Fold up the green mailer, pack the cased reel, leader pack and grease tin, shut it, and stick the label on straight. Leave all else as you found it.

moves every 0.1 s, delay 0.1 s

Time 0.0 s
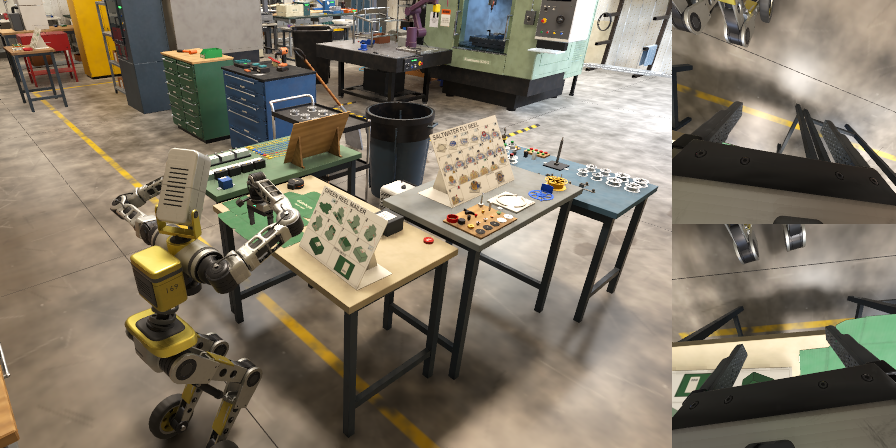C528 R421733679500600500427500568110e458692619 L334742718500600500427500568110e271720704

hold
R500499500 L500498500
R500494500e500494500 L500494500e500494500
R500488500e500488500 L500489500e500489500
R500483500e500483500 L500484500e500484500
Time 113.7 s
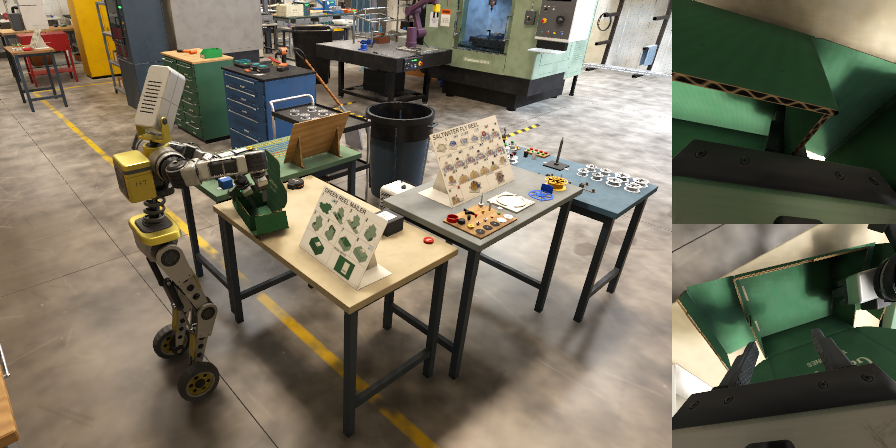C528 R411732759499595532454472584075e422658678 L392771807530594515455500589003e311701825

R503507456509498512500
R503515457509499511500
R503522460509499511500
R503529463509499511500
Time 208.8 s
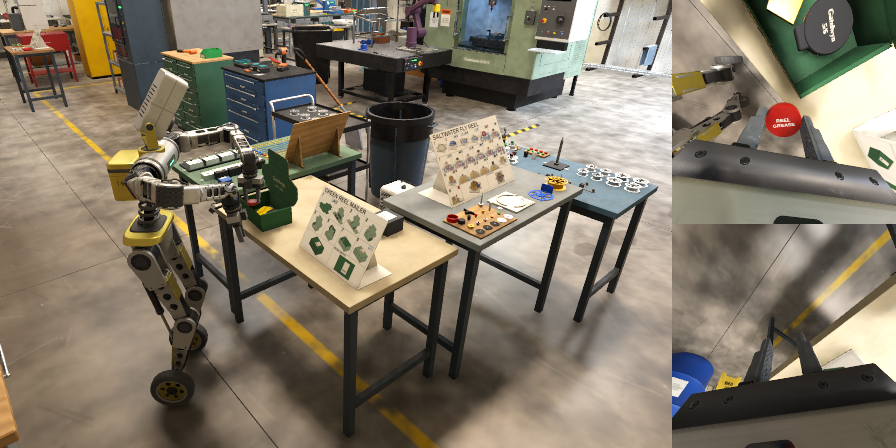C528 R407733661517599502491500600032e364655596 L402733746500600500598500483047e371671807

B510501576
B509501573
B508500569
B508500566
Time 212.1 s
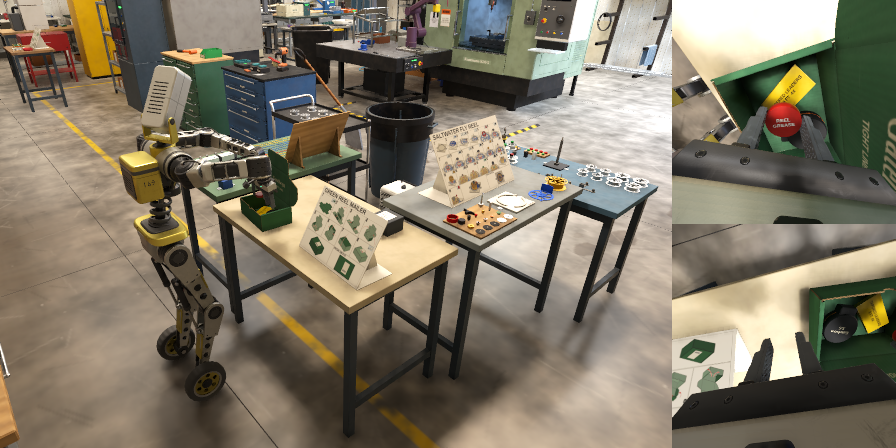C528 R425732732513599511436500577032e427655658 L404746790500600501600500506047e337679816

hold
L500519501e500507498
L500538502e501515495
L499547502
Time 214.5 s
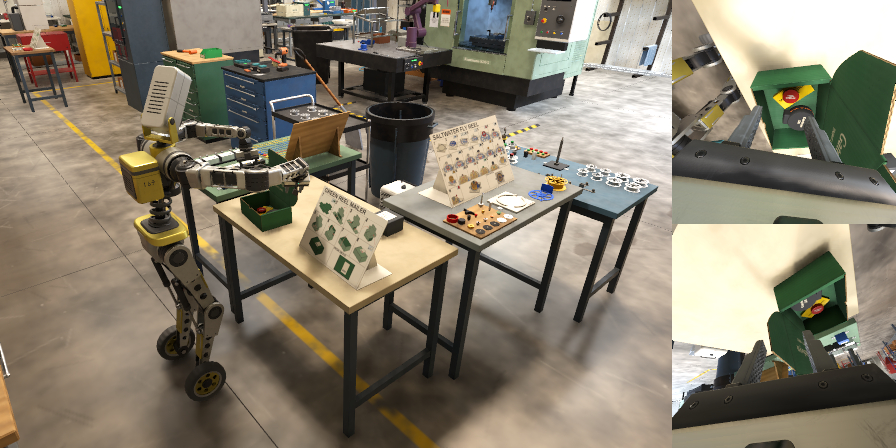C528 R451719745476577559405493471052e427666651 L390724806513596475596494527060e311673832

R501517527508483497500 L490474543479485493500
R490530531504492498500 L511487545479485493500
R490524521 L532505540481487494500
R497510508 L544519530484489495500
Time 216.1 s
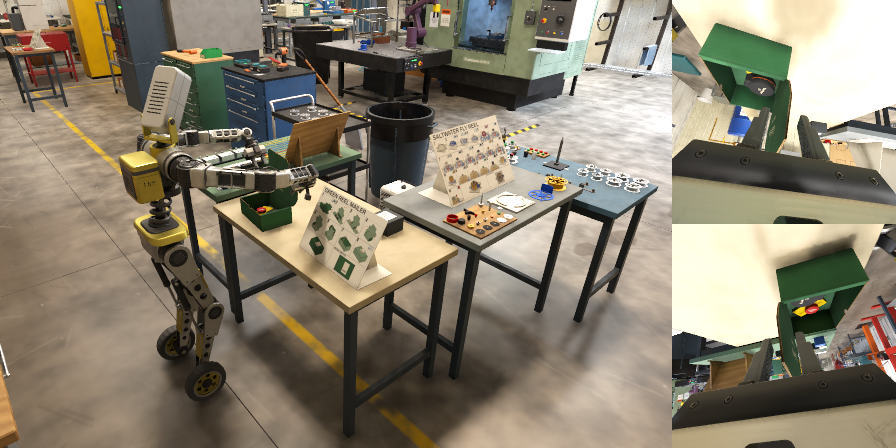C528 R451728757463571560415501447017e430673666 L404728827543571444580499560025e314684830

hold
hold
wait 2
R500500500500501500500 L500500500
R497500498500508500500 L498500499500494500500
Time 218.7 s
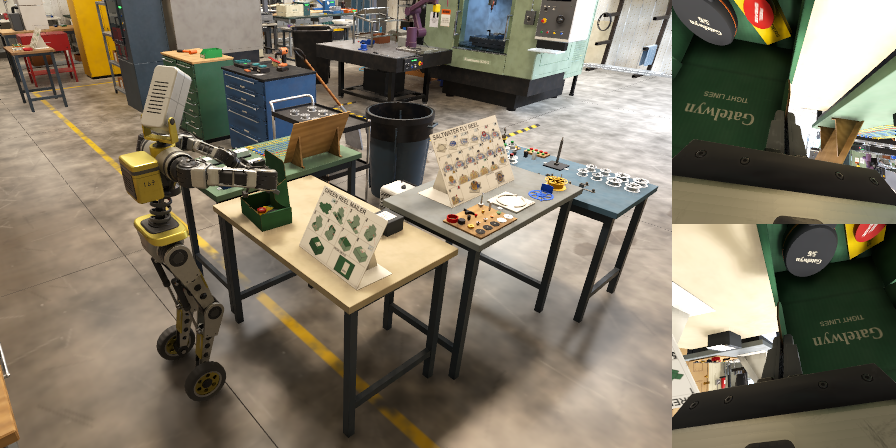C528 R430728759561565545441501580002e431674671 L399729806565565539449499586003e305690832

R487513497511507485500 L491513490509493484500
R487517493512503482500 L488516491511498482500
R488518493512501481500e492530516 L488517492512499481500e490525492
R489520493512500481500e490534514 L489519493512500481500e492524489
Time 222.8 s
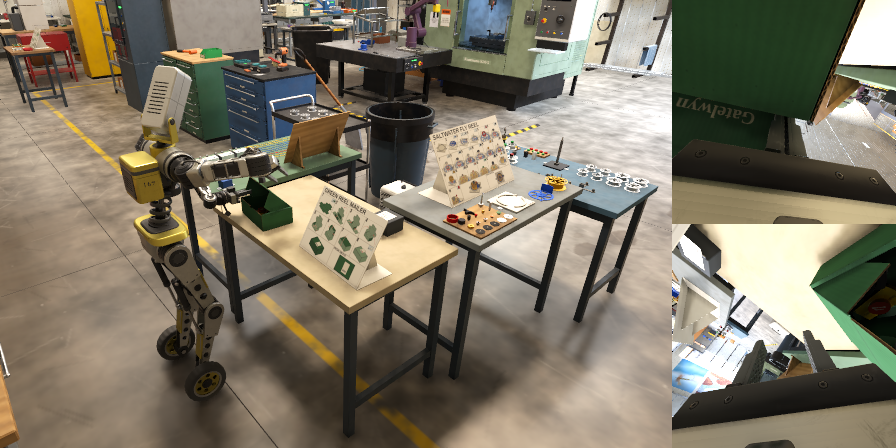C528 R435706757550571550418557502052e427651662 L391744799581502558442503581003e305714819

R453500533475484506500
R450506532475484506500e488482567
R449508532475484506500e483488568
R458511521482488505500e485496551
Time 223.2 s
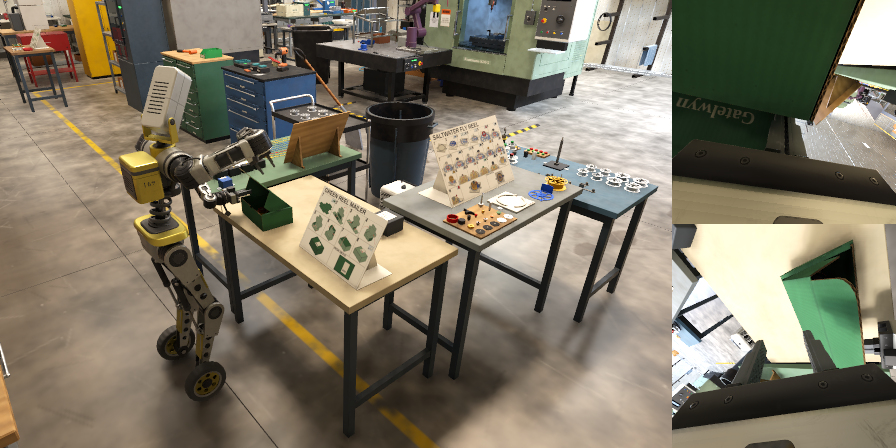C528 R417704771535589530418545464052e424640689 L391744799581503558442503581003e305714819

R472515504492494503500
R483518492499498500500
R485521489501500499500
R488524492502500498500
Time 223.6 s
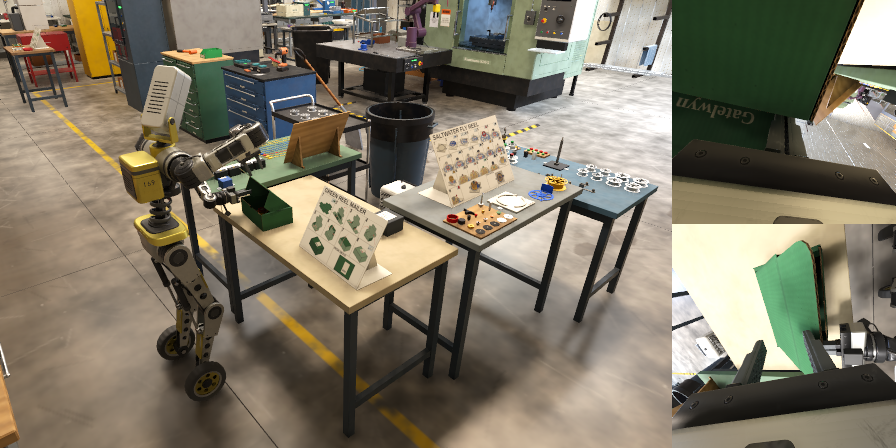C528 R403709775529594519422535448052e420640702 L391744799582502558442503581003e305714819

R492526494502500497500
R497526497503500496500
R502526501503500495500
R507523504503500495500e499508509
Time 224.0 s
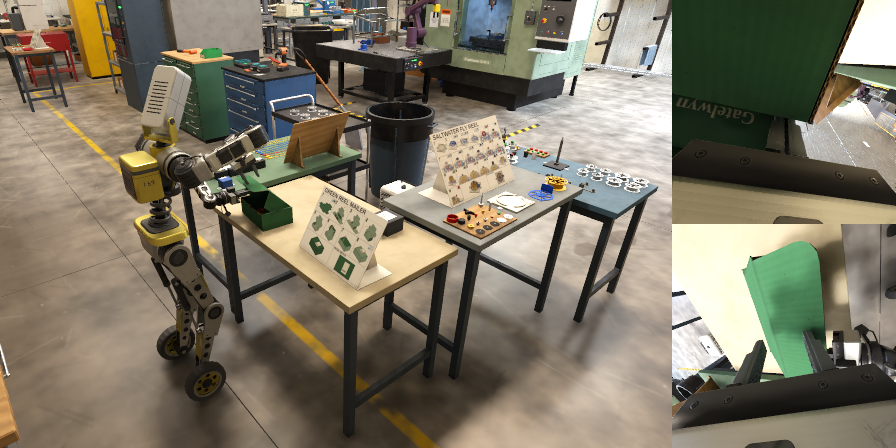C528 R400719772533592522423540450052e420643705 L391745799582502558442503581003e305714819

R510518506503500495500
R511515506
R511514506499500502500
R511515506497501505500
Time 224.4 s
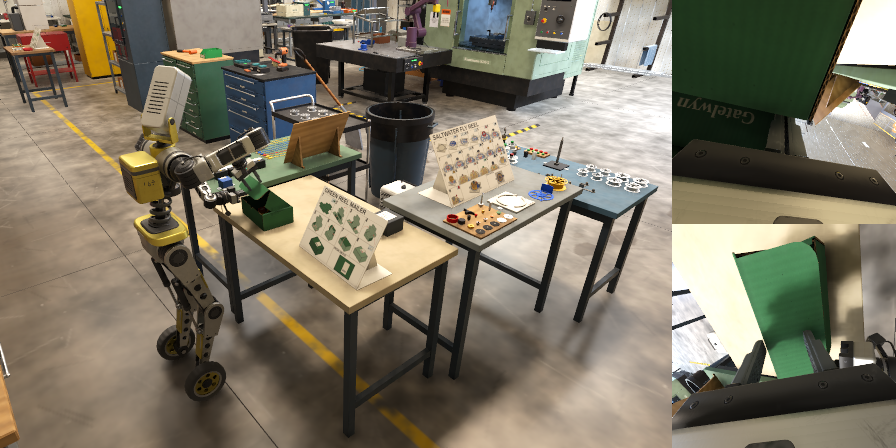C528 R402727774538589525426546451053e420646708 L391744799581502558442503581003e305714819

R511516506496501506500
R509515505497500506500
R508514504497500505500
R507511503
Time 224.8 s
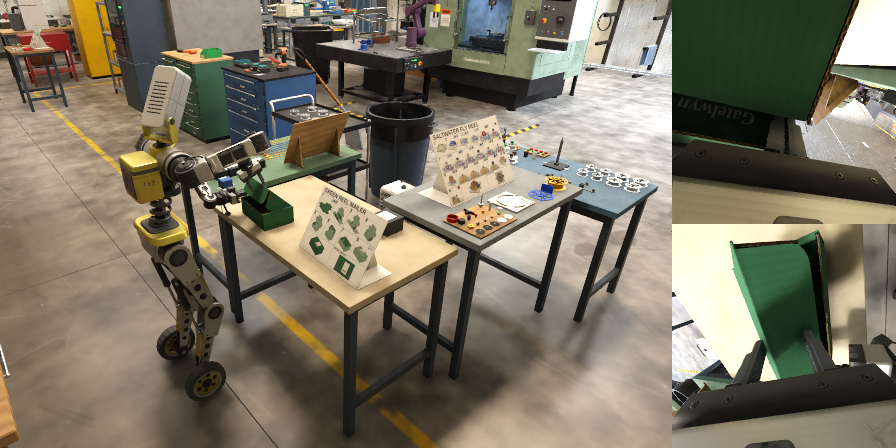C528 R406731776532593521423538449053e421650708 L391745799581503559441503581003e305714819

R504509501499500502500
R502506500
hold
hold
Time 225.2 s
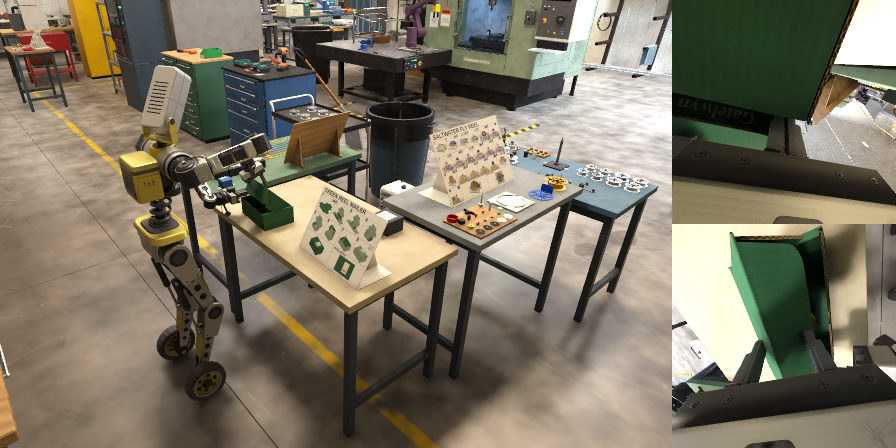C528 R407733777529594520422535448053e422652708 L391745799581503559441503581003e305714819

L501498499500501499512
R501504499499501501503
L501499499
hold
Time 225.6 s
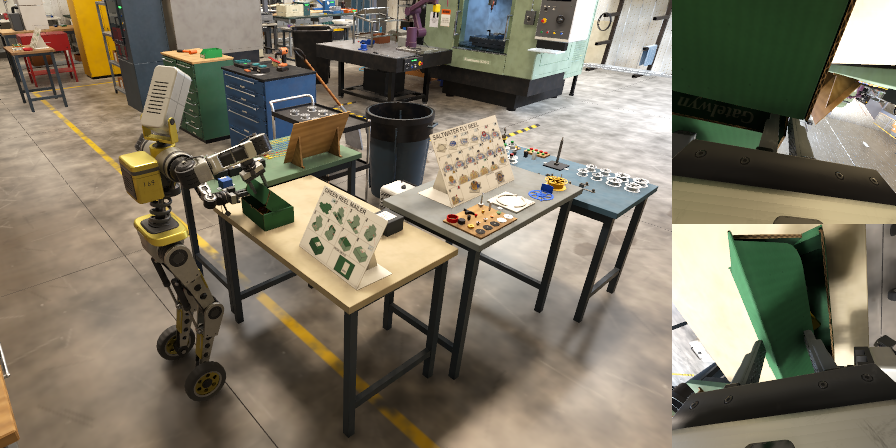C528 R408733777529594519422535449054e422652708 L391744799581502558442503581014e305714819

hold
R499503499500500501497 L488500496
L470498490
R500506499502499496500 L459493493e477499508
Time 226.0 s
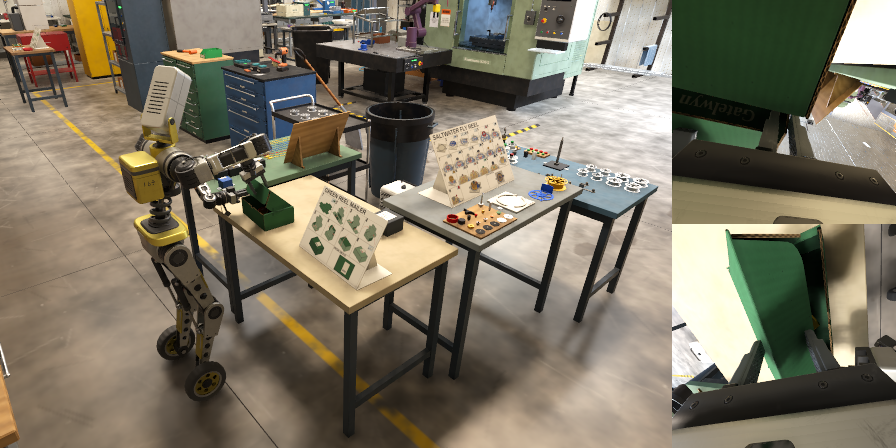C528 R407734777529594519421534449058e422652708 L389744798582502558442503581015e304714819

R499512498506498490500 L458486505e472489515
R497517497508497488500 L462480519e466479520
R496519496508499488500 L466478527e461473520
R494518495505500493500 L477483522e470478514
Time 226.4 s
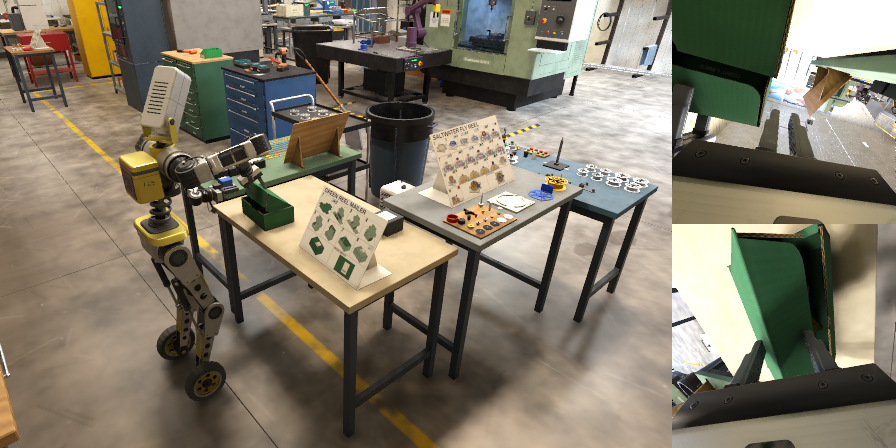C528 R406737776538589526427546449055e421653710 L372738799582502558442503582015e292710825

R493515494500500501500 L490492511
R493512494494500510500
R492511493489500516500
R492510493486500519500 L500500500
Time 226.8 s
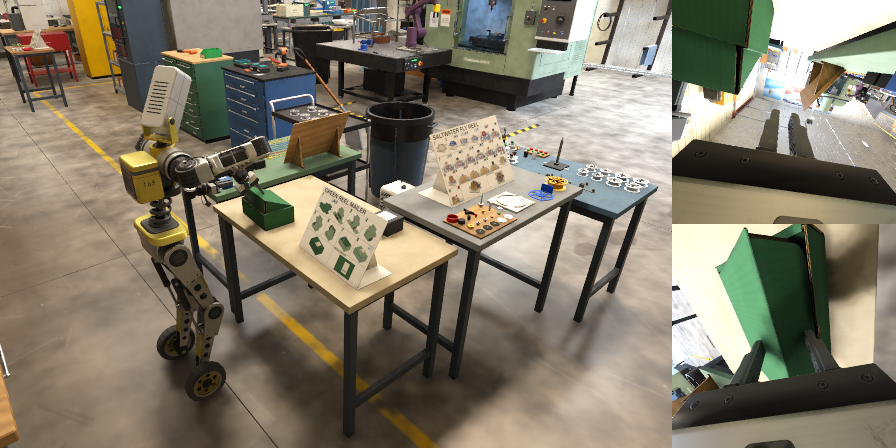C528 R403743774538588527428547449056e421657712 L366734805582502558442503582015e284704828

R492509495485500521500
R494508497486501522500e503512498
R496509498487500521500e502515500
R498509499488500518500
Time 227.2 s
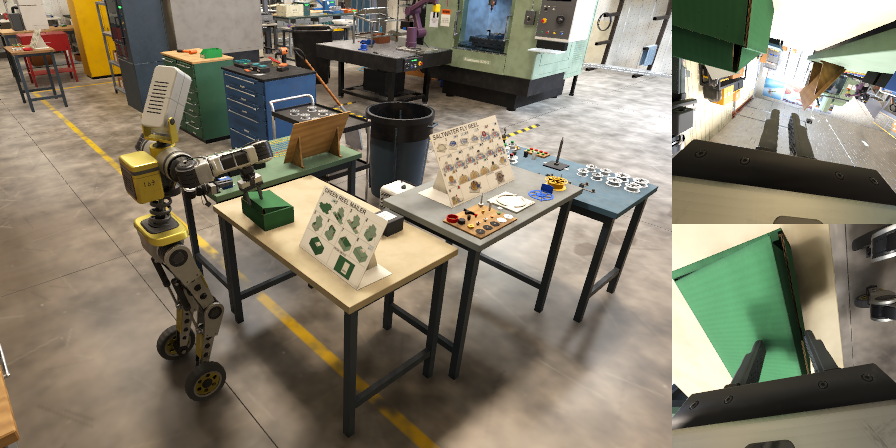C528 R400747772511599507419513443054e423660710 L366734805582502558442503581015e284704828

R499508499490500515500
R499506500494500510500
R500505500497500504500
R500504500
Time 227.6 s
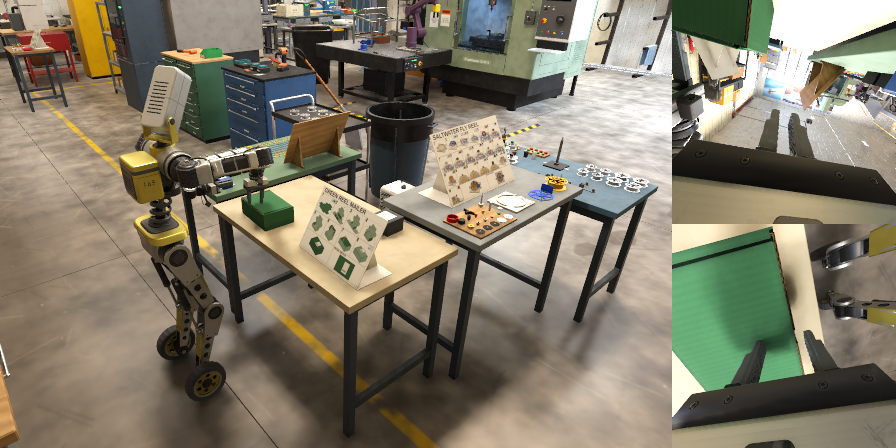C528 R400750771489599493419487443054e423667711 L366734805582502558442503581015e284705828

hold
hold
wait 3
L500501501
hold
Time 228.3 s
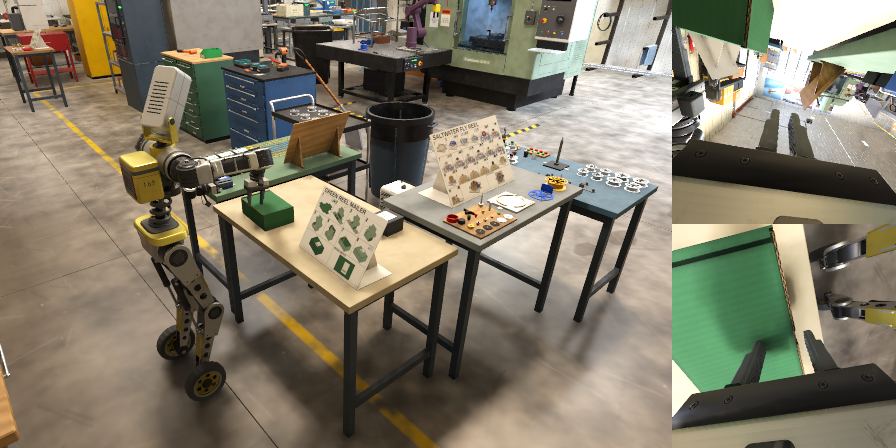C528 R400751771488599492419486443054e422668711 L366734805581502558442503581015e284705828

hold
R501497499500500500460 L498500503501500501522
R505478496501499499500 L489496521506498508500
R510459491503499499500 L480492540512497515500
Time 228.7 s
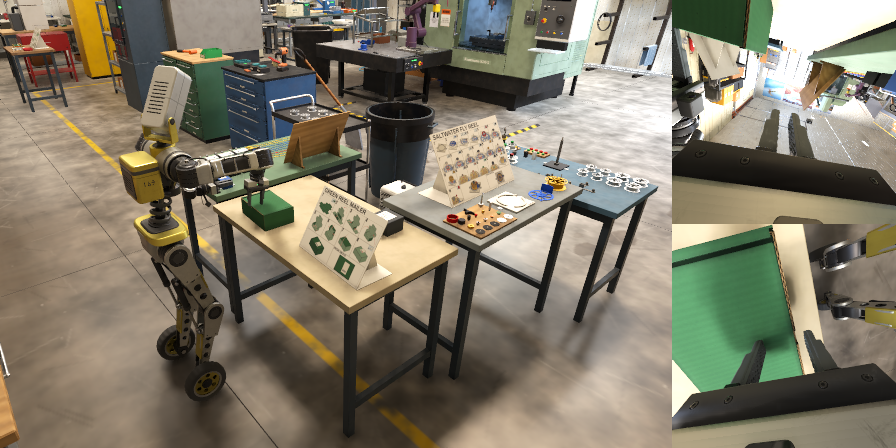C528 R400750771488599492419486443043e422668711 L366734806581502558442503581015e284704828

R515457478507498498500e513471459 L476489550516497518500e459458511
R520467464511497497500e515475442 L476490551517497519500e458458506
R522475456512497497500 L476490551516497520500e456462498
R520478457512497497500 L475490551516496520500
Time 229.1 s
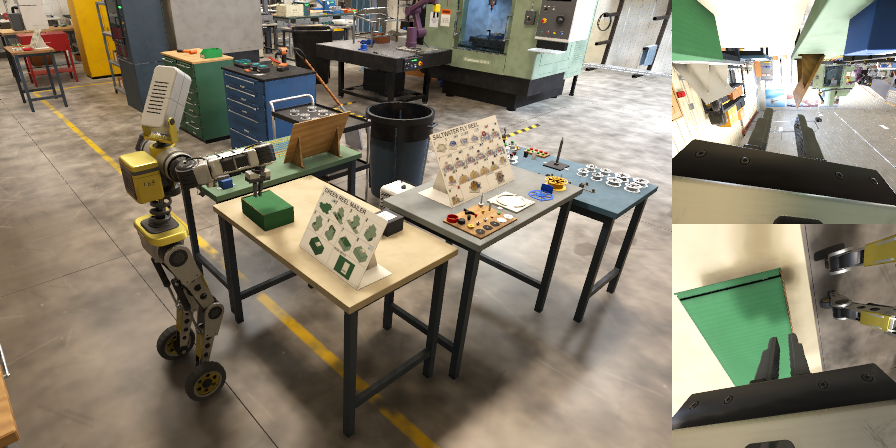C528 R406735763491600502420494440014e428657695 L356730825577509563442472576037e268689832

R512486473507497498500 L475489552516496519500
R504495491502499499500 L475489552516497519500
L475490553516497519500
R500501501 L475491553516496520500
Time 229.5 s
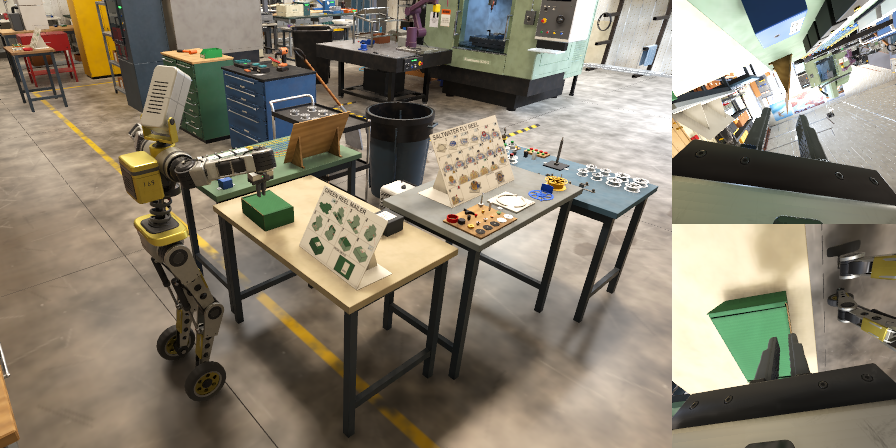C528 R412728751494599513422504437014e430655675 L345726846570516569452439563037e250677827

R501501500500500500500 L475490552516496520500
L477490548515497518500
L485493531510498511500
R500500500
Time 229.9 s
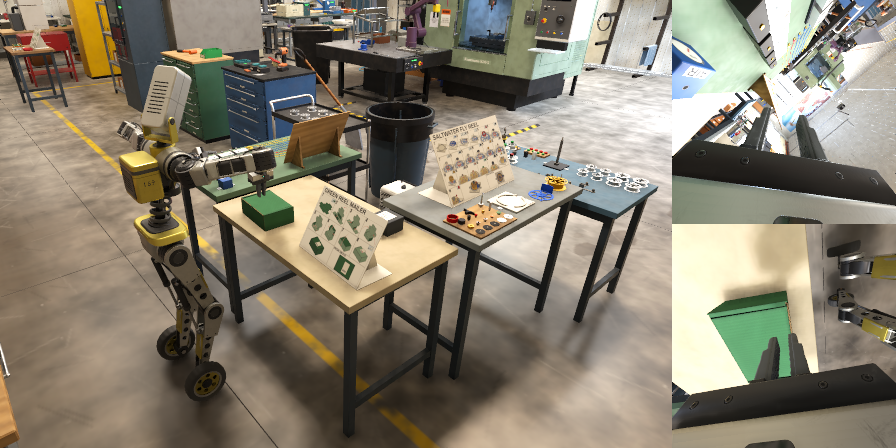C528 R412729751494599513422504437014e430655676 L335722868562518576470416545037e240672821

hold
L500501499
hold
B501500496
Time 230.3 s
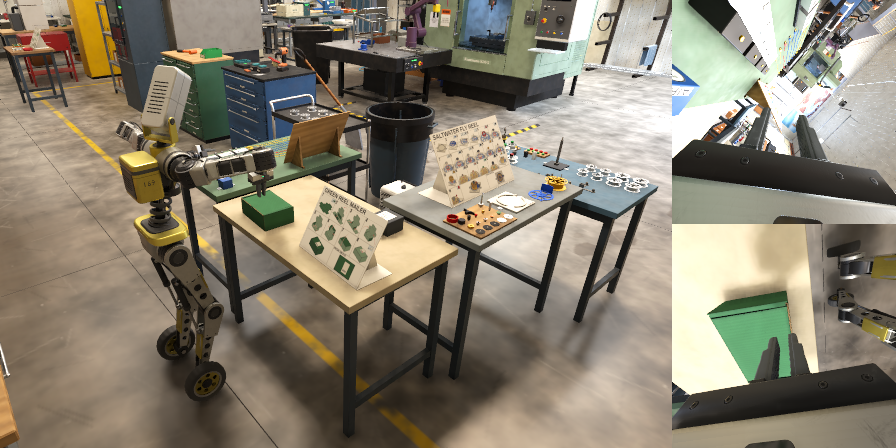C528 R412729751494599513422503437014e430655676 L333721871561518578473413541037e240672820

B502500488
B503500479
B504500471
R500500499 L501500500 B505500464
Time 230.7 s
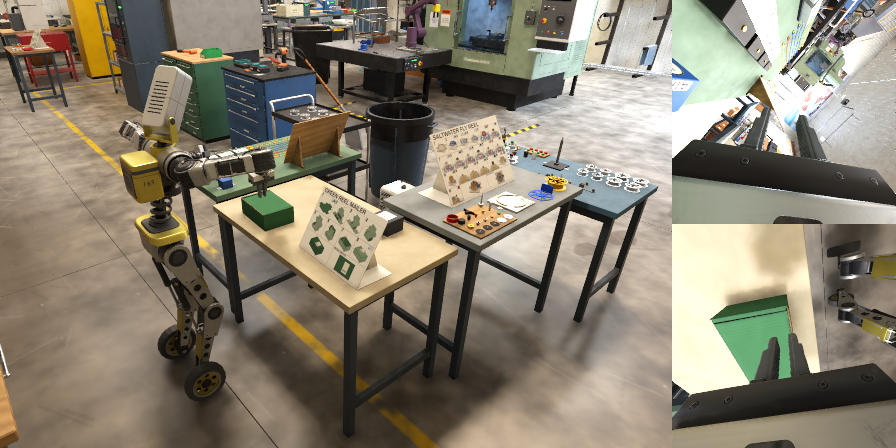C528 R413729748494599513420503440014e429655672 L339721871563518576474413542037e244672823

B506500456
L501500499 B507499448
L501499499 B509499441
B510500436
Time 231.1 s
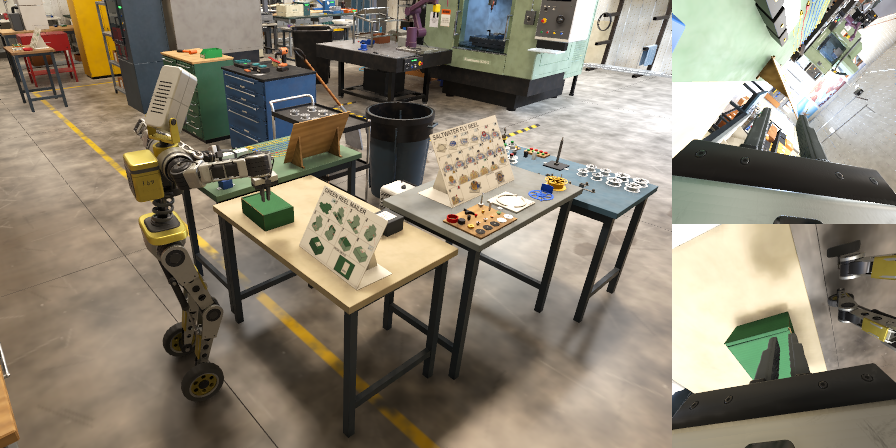C528 R419728736496599514413504450014e425655659 L361721867572518567479413545037e261672832

L501500500 B510500431
R500500500 B510499426
B511499422
L501500499 B512499420
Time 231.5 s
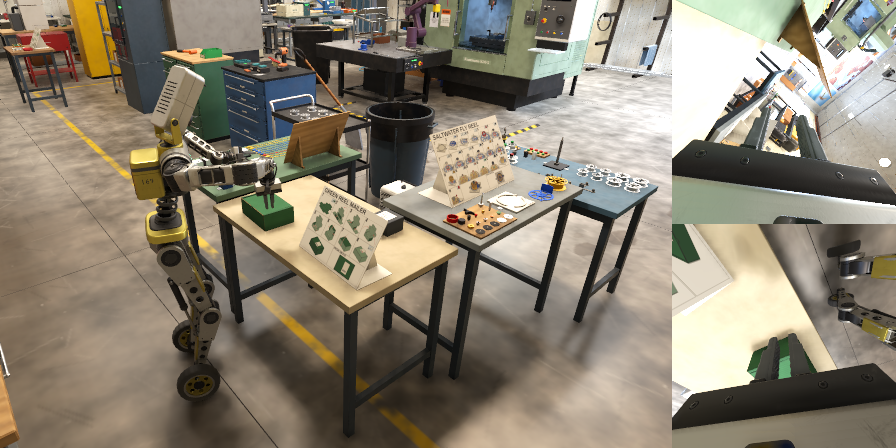C528 R426728717499599514405504469014e416655640 L395721857584518551489413549037e290672843

R500500500 B512499418
B512499416
B512499415
B512499416
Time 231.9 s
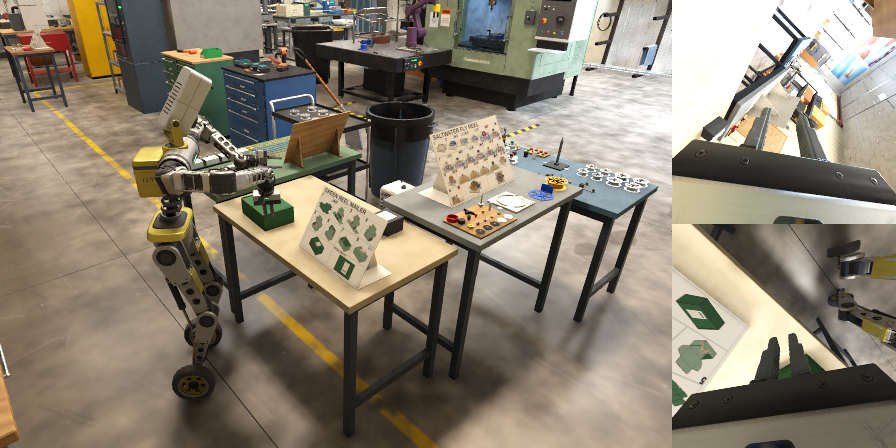C528 R428728691502599514400503493014e400655619 L432721834594518529501413550037e327672847

B512499418
B511499420
B511499423
B511499427
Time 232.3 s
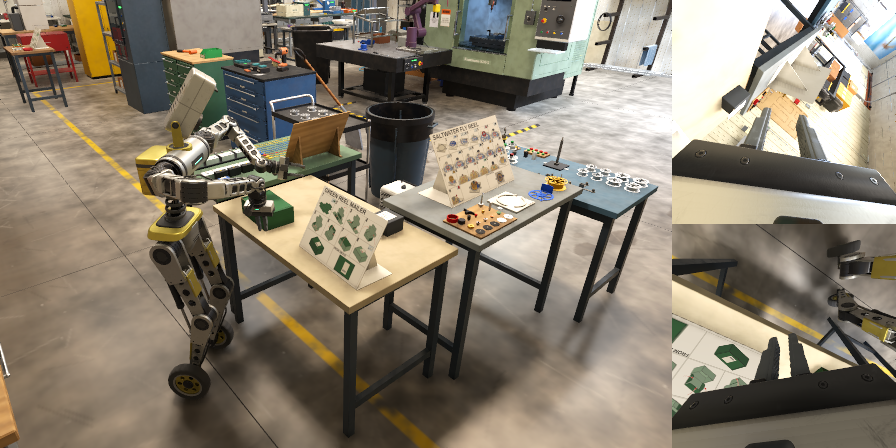C528 R424728666506599513402503517014e379655603 L463721804598518505513413548037e364672842

B510500432
B509500438
L499500501 B508500444
B507499450
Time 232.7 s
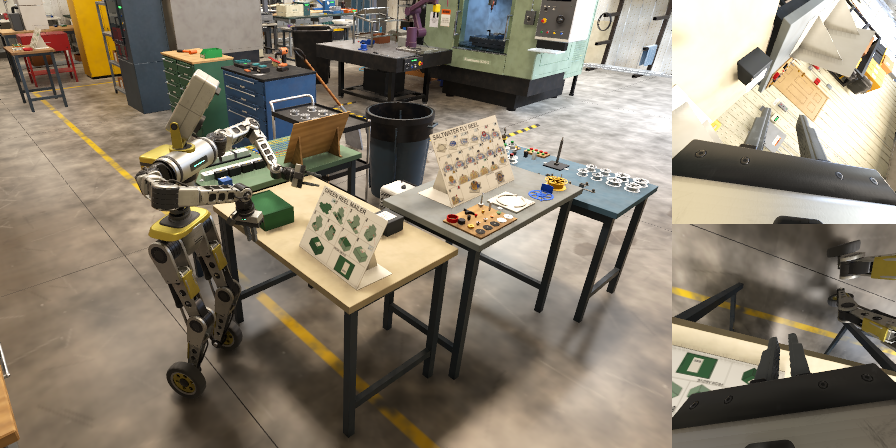C528 R416729647508599512407503537014e359655594 L482721774597518485523413544037e393672831

B506499457
B505500466
R501500501 L499500501 B504500474
L500500502 B502500482
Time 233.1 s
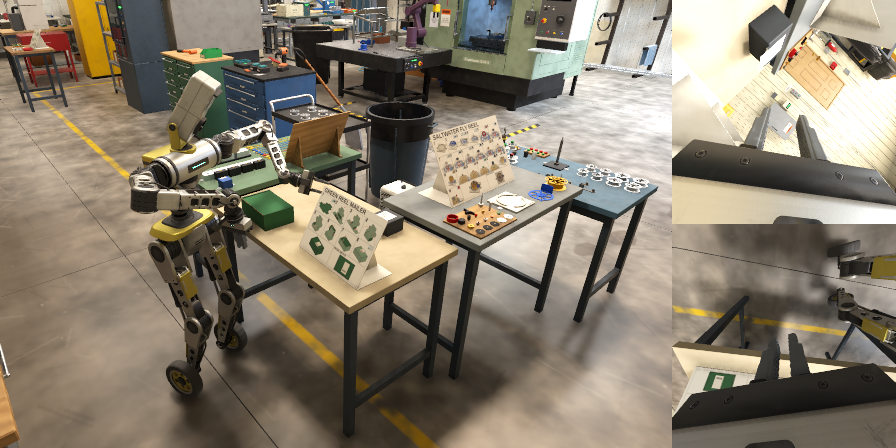C528 R409729635510599511413503549014e345655590 L491721752595518473528413541037e410672821

B501500490
L500499501
hold
hold
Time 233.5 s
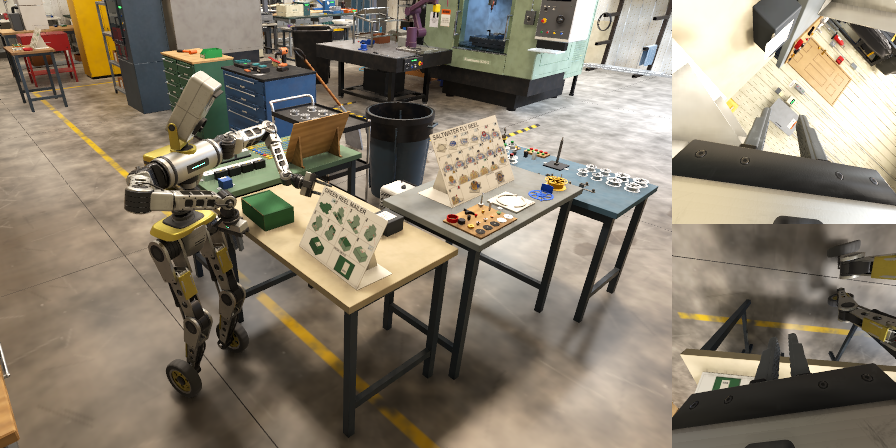C528 R407728632510599510415503552014e342655590 L493721747593518469530413540037e414672818

hold
L511522506506499498500
L524543510511497496500
L536548505512497496500
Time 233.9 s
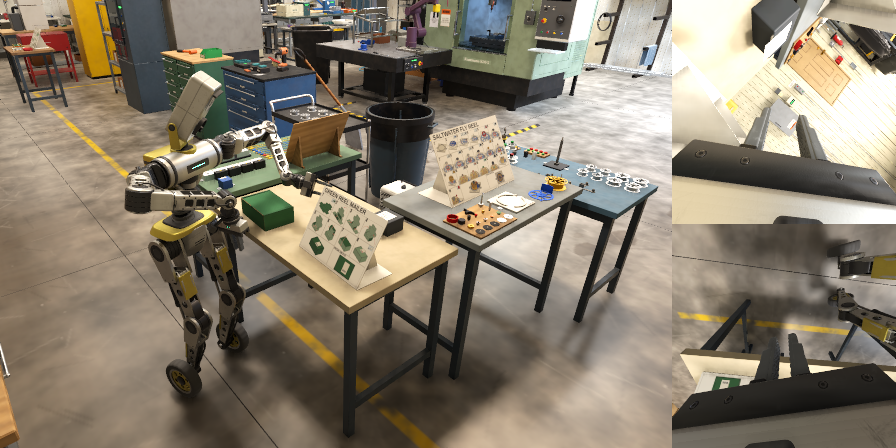C528 R406728633510599510414504552014e342655590 L494724748594518471529412537037e416673817

L544540497510498497500
L549531489509498497500
L552526484508498498500e531520457
L553524482507498499500e528520453
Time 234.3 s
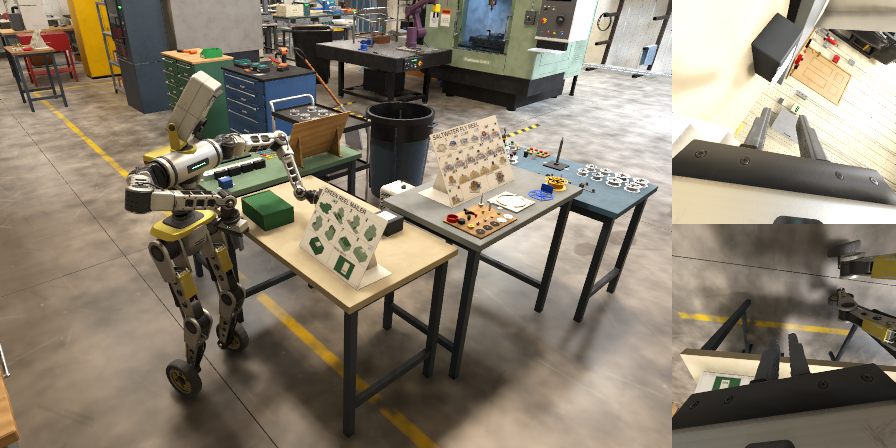C528 R407728633510599510414504552014e342655590 L512742748596517476522406524037e430682803

L550521483506498499500e522521453
L531514489e512514469
hold
L501500501500500500500
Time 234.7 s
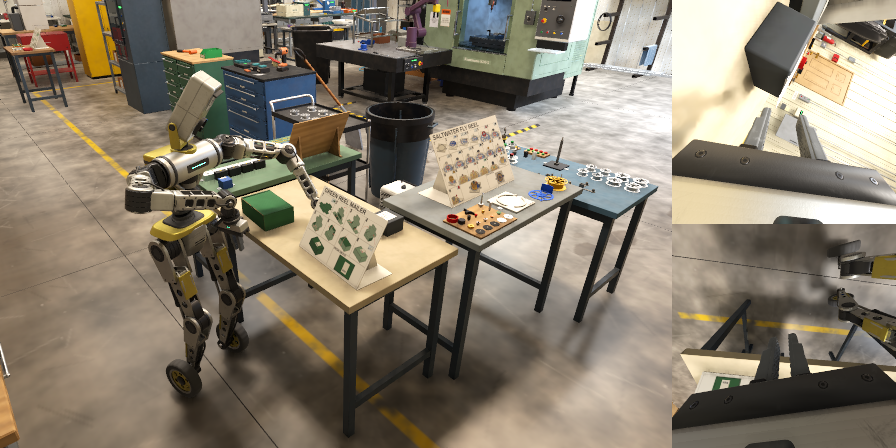C528 R407729632510599510414504552014e342655590 L531750741596517480520403516037e440689785

hold
hold
hold
L519503496
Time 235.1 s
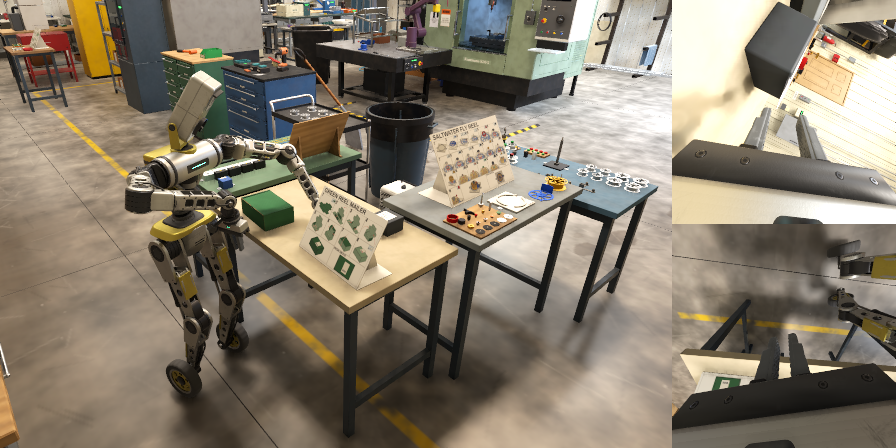C528 R407729632510599510414503552014e342655590 L532751742596517480520403516037e440690785

L537506492
L536507490
L523505494
L510501498
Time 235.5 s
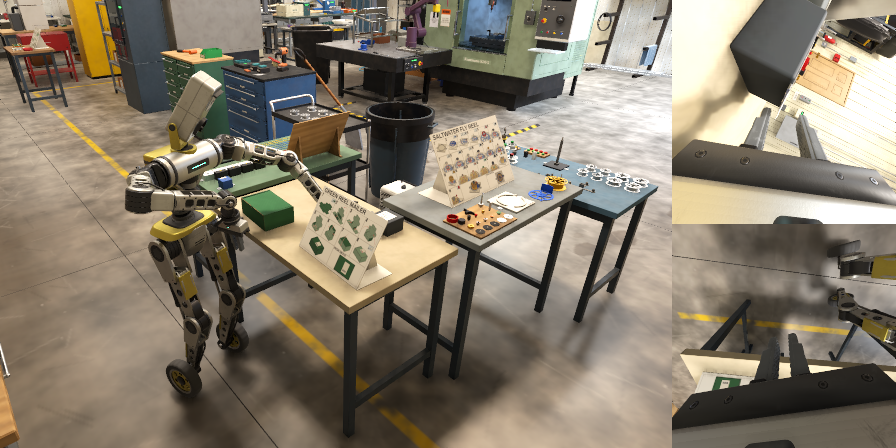C528 R407729632510599510414503552014e342655590 L544753739596517479520403516037e442695775

L503501500
hold
hold
L500500500500500500464
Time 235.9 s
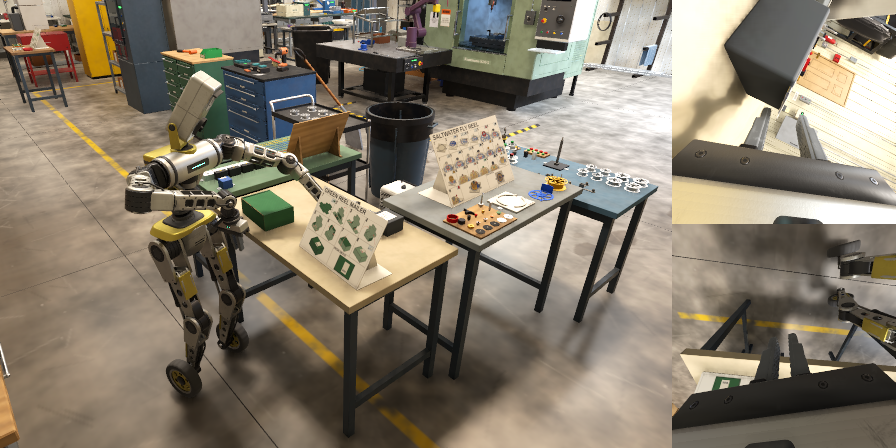C528 R407729633510599510414503552014e342655590 L546753739596517480520403516037e442697772

hold
hold
hold
hold
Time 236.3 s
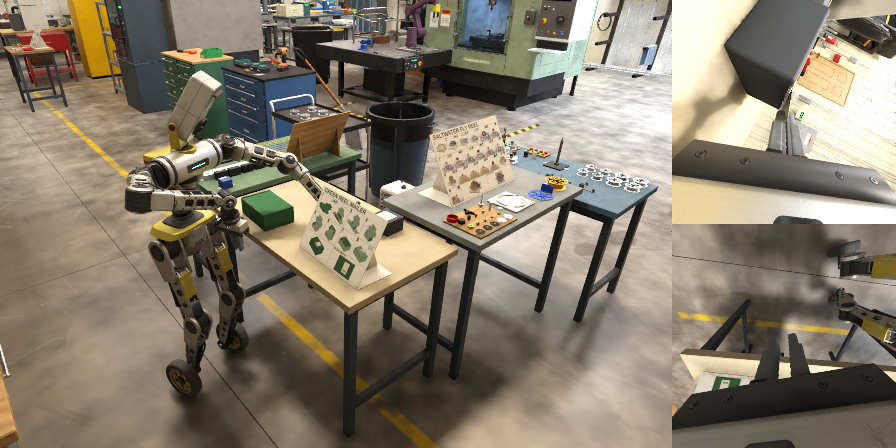C528 R407729633510599510414503552014e342655590 L546753739596517480520403516000e442697771

hold
hold
hold
L499497500
L493485499
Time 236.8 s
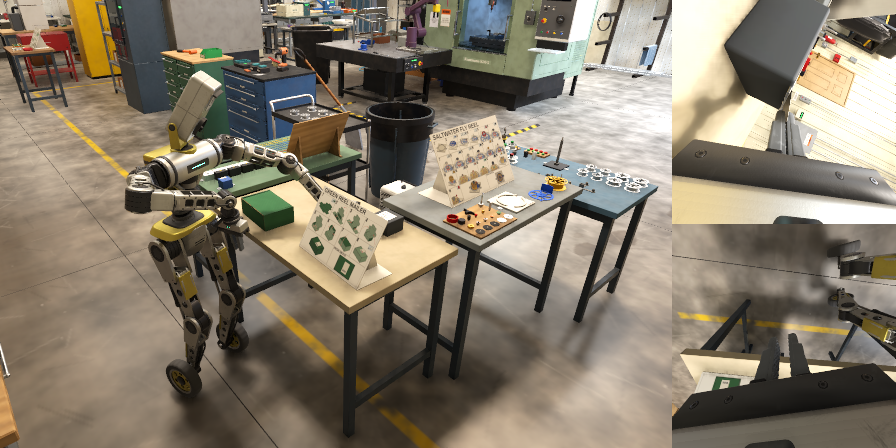C528 R407729633510599510414503552014e342655590 L546753739596517480520403516000e442697771

L484472499e501471529
L472463505500502500500e495465544
L462463512500505500500e485467554
L452467517500509500500e474472559
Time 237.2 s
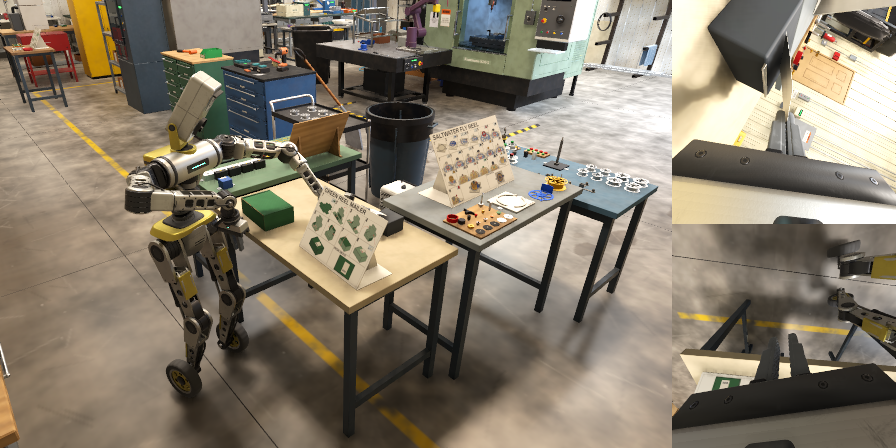C528 R407729632510599510414503552014e342655590 L537741740596517478521404516000e441687783

L444473518500513500500e465478558
L440476517500515499500e458480555
L439477517500515499500
L439477517500515500500
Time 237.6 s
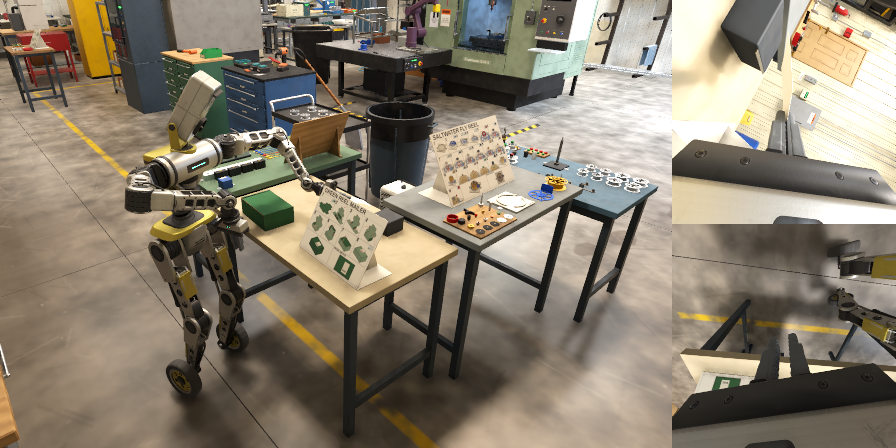C528 R407729633510599510414503552014e342655590 L513730747591517461523403512000e427676807

L440478517500515500500
L458485511500510500500
L482494504500505500500
hold
